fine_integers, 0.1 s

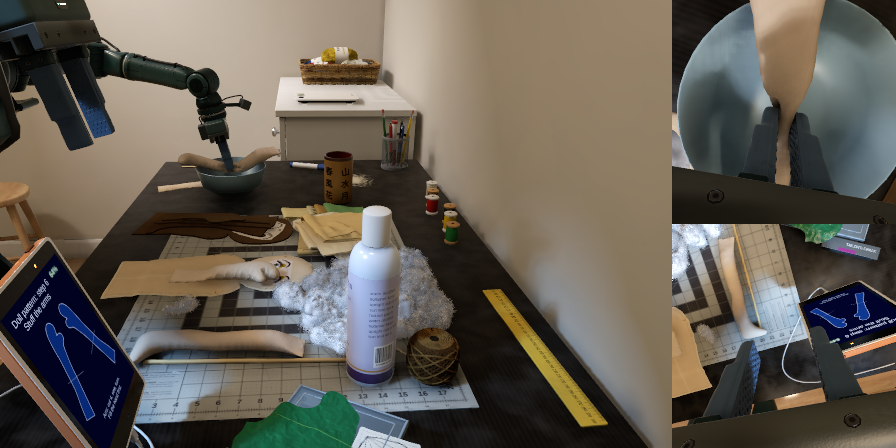R 407 -339 339, 26 -3 -96, -6 -100 1, 42. L 431 448 73, 23 0 -97, 12 -99 3, 11. Camera 602 -838 450, 8 92 -39, 100 -8 1
40667,-33949,33913,30933,-940,4179,4174,43066,44838,7328,31037,1906,3563,1109

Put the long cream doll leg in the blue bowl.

40671,-33962,33903,30933,-942,4174,4173,43104,44861,5397,31153,2064,2741,933
